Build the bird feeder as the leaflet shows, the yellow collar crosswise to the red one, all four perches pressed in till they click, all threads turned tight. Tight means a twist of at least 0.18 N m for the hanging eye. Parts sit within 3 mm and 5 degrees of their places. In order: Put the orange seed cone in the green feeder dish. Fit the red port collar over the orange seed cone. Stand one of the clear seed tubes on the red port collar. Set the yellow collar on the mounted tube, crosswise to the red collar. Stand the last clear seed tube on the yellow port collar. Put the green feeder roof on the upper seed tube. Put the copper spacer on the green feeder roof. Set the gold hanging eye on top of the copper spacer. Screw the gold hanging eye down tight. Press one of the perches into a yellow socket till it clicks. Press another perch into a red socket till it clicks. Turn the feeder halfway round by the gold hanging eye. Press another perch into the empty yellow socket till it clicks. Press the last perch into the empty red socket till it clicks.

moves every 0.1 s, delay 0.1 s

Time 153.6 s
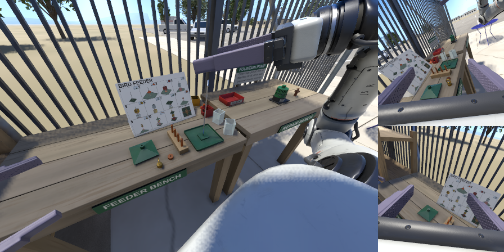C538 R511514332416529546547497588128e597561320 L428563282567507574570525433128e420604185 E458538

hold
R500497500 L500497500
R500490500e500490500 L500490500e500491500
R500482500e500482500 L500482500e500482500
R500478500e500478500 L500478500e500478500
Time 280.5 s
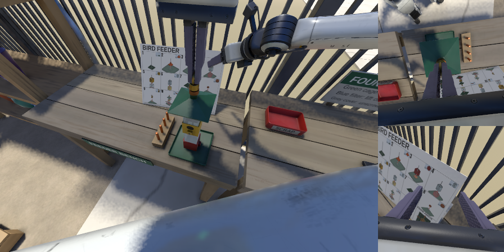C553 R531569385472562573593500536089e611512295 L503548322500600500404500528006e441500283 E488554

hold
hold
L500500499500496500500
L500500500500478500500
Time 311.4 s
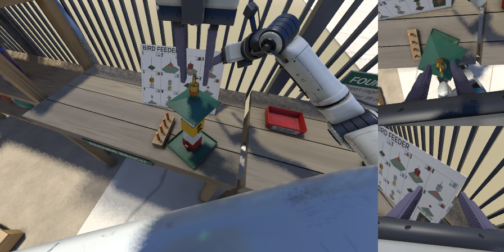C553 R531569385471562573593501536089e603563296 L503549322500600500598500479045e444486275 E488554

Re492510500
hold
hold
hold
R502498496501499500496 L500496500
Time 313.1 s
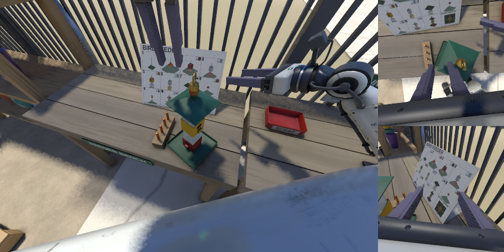C553 R541566353434538565573511567085e623575254 L487540327507597521597498477032e422480267 E488554

R495526461510497511500 L464535503512508497500
R491530461508498510500 L466539500511508497500
R486531463507500508500 L470542497511509497500
R482532465506501506500 L474543494510510497500
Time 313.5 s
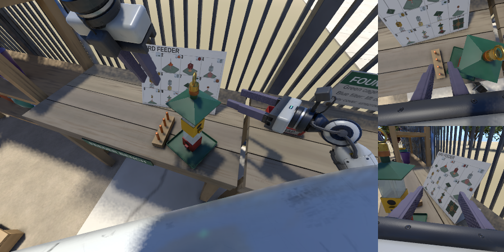C553 R540575339427519566568512572085e611589224 L473553329514592536595499468032e401487259 E488554

R477534468504501502500 L478545492510511496500e464529482
R472535471502500499500 L482547491509512496500e465532481
R468533475501500495500 L486548489509512495500e469537482
R465532480499499491500e482499484 L489548489509512494500e472540481
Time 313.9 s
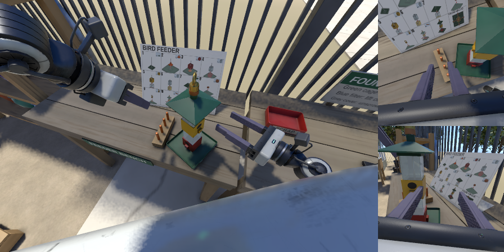C553 R530591322427509568569511572085e594591203 L461575325527583548587500451032e384500251 E488554

R466527485498498490500e485502493 L493547488509513493500e474545480
R471522490498498490500e485505498 L495547487509512493500e477550478
R479516494499498492500e485506500 L497542488508510493500
R486510497499498494500e488505501 L499535490507509494500
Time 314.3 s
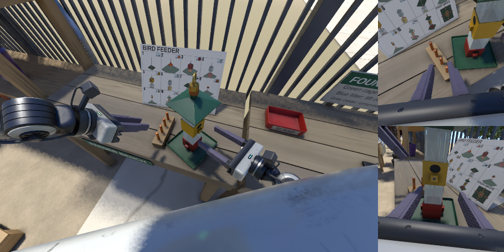C553 R517602315428518567569504572085e586592198 L458593321542574552578500437032e372519242 E488554

R493506498e493503501 L500525493505507495500
Re498502501 L500517495503504497500
L500508498502502499500
hold
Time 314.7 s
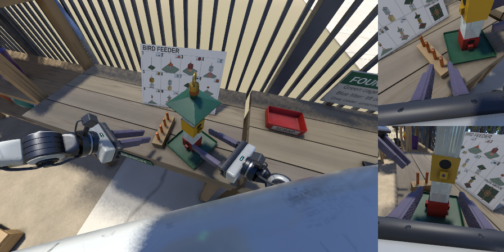C553 R511606314429523566568500574085e582594198 L458607316555565553570500428032e370529237 E488554

L500500500
hold
hold
R498500502 L501501501
R496501504 L503503503
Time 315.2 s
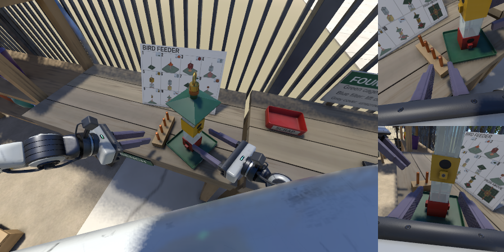C553 R512606314428523566568500574085e582593198 L458608316555564553569500428032e370529237 E488554

R492503506499500499500 L506506506
R489504509 L508510508
R486504513 L510512510500500499500
R484505514 L512513511
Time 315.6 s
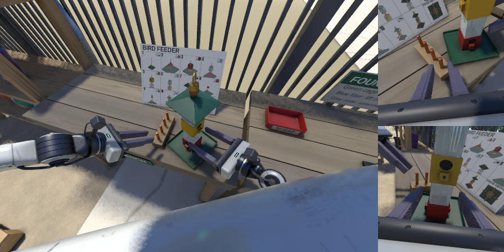C553 R508607317429525566568500574085e578596201 L460611319555564553569500428032e371533241 E488554

R485505513 L512513511
R488504512 L509511509
R492503508 L506508506
R495502505 L504505504
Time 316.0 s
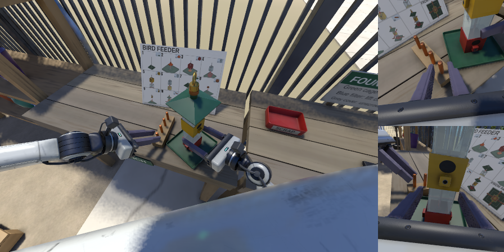C553 R501609323429524566568500574085e571601206 L465617323556564553569499427032e374539246 E488554

R497500503 L502502502
R499500501
L500500500
R500501499500499500462 L500500500500500500468
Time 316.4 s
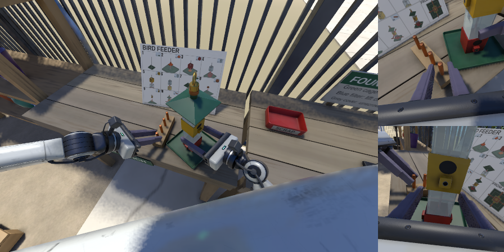C553 R500609324429525566568500574085e570602208 L466618324556564553569500428032e375540248 E488554

hold
hold
hold
hold
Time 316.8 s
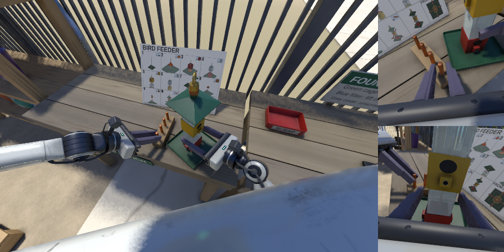C553 R500610324428525565567500574083e570602208 L466618324556564553569500428023e375541248 E488554

hold
R500499500
hold
R500499500500500500493
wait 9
L500498500
L500496500
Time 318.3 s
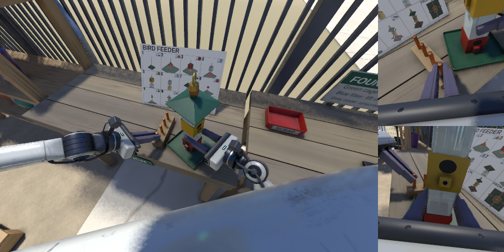C553 R500610324428525565567500574052e570602208 L466618324556564553569499428010e375540248 E488554

L500492500
L500489500499499500500
L501487500496498499500
L502486502494497498500e504477510
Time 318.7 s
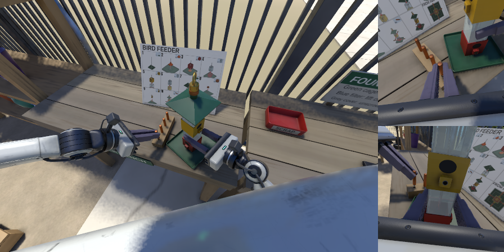C553 R500610324428525565567500574052e570602208 L466614324555565552570498428010e375538247 E488554

Re500500500 L503487503491496497500e507474513
L504489504488494497500e508473514
L504490505486493496500e510478514
L505492505485492495500e508485511
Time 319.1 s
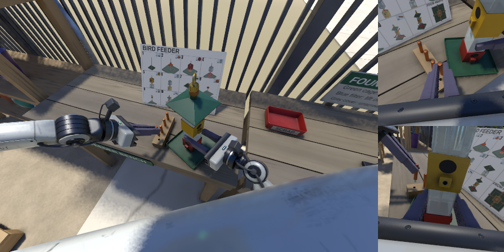C553 R500611324428524565567500574052e571602208 L467609326555569546574485435010e377529252 E488554

L505493504484492495500e508491510
L505492505485492495500e507494509
L506493505485492495500e507498509
L505493504485492494500e506502508
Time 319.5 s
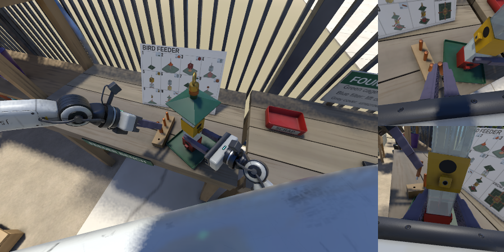C553 R500610324428524565567500574052e570602208 L469605328555574538579467448010e381523257 E488554

L505494504484492494500
L505495505485492494500
L506496505485492495500
L506495505485492495500
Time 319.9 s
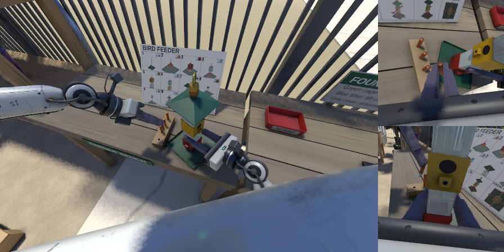C553 R500610324428524565567500574052e570602208 L471603330558577527580450468010e383525261 E488554

L506496505485492494500
L505497505485493494500
L505496506485493494500
L506496506485492494500
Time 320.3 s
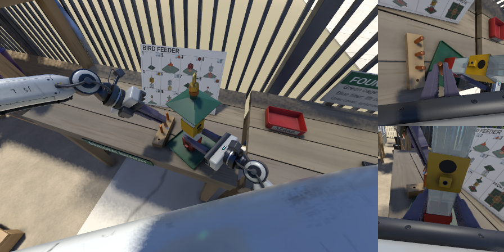C553 R500610324428525565567500574052e570602208 L474601332563576514577437493010e387527265 E488554

L506496506485492494500
L506496507485492494500
L506496507485493494500
L506496507485493494500
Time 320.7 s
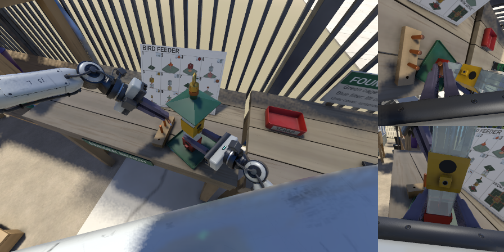C553 R500610324428525565567500574052e570602208 L477599335569572505570431517011e391531270 E488554

L505496508485493494500
L506496508485493494500
L507495508486493494500
L507496506487493495500
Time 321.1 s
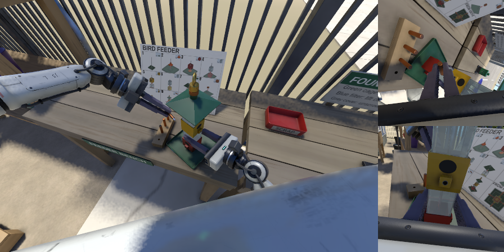C553 R500610324428525565567500574052e570602208 L479597339576565497560431540011e397535274 E488554

L508496503489494496500
L510496499491496496500
L510498496494497497500
L509499495
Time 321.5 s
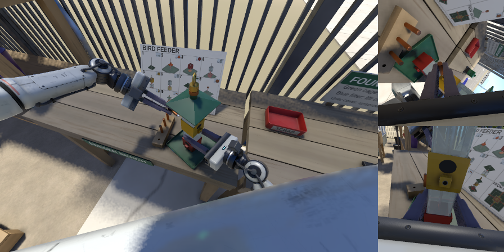C553 R500610324428525565567500574052e570602208 L483596340581559493552435555011e401537277 E488554

L506499495499500500500
L504499496
L503500497500500500500
hold
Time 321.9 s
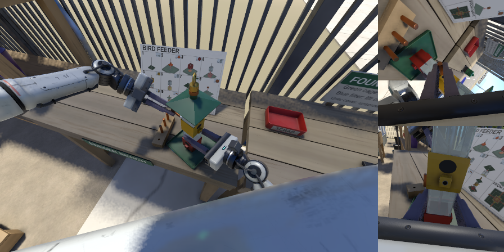C553 R500610324428524565567500574052e570602208 L485596338581558492552436557011e401537277 E488554

hold
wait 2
L501499499
L501499498500499500500
L501499497
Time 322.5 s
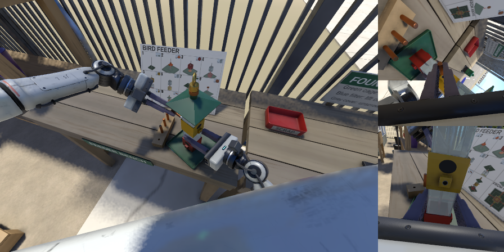C553 R500610324428524565567500574052e570602208 L486596338581558493551436557011e401537277 E488554

L501499497
hold
L501500499
L502500498
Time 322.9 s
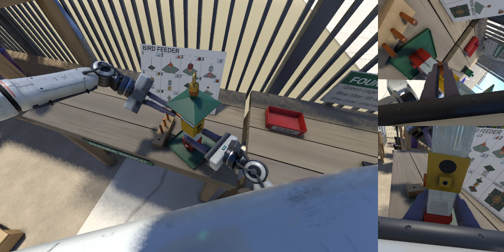C553 R500610324428524565567500574052e570602208 L486595337581558493551436557011e399537276 E488554

L504500497
L504500496
L504500496
L504499496
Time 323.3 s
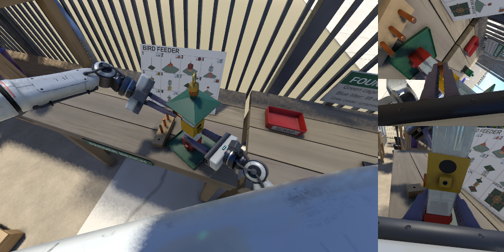C553 R500610324428525565567500574052e570602208 L488595336581558493551436557011e399536276 E488554

L504499496
L504499496
L503499497
L502499498
